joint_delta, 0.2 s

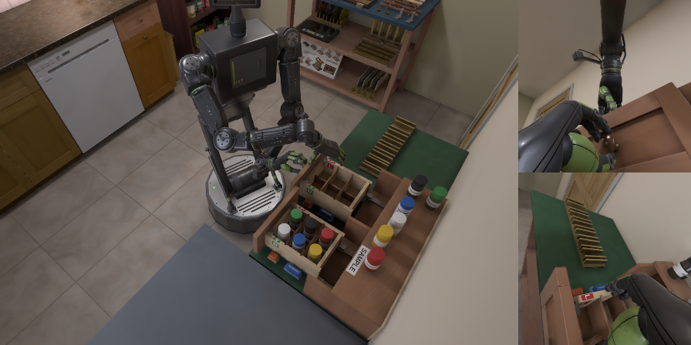R joints 65 3 -56 73 61 -74 -12, 532 100 161, 0 0 -100, 39 92 0, 96, tips 14 -13 123, 21 106 124, 4 106 125, -13 107 122, -28 104 102. L joints 25 -4 -76 54 -95 -110 122, 476 39 82, 91 42 0, 10 -21 -97, 23, tips 13 -31 125, 23 -70 125, 3 -68 123, -10 -40 66, -21 -39 60. Torso joints 456. Base. Camera 1153 -557 1213, -53 30 -79, 50 86 -1

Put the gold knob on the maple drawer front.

R495502500501499505497500t502501501i500500500r500500500 L493531497538474545416485t502488497i499505499m501505499r500500500l500500500 B500500500
